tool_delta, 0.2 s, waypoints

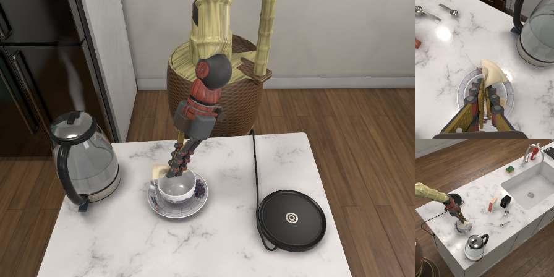R -86 668 552, -36 88 -30, -63 1 78, 2. Camera 788, 0 71 71, 100 0 0

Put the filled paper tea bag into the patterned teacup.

R488502525500493500498
